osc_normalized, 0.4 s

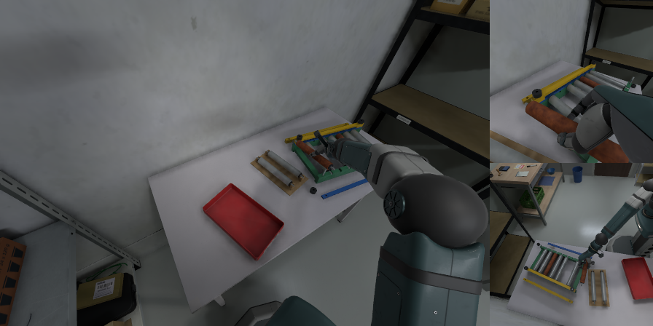R 608 459 143, -6 54 -84, 99 -4 -10, 15, tips 14 26 124, 15 66 125, 7 45 63. Base. Head 48 49. Camera -7 231 742, 44 49 -75, 74 -67 0

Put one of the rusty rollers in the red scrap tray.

[-0.505, 0.138, -0.068, 0.034, 0.027, 0.112, 0.99, 0.000, 0.000, 0.000, 0.000, 0.000, 0.000, 0.000, 0.000, 0.000, 0.000, 0.000, 0.000, 0.000, 0.000]
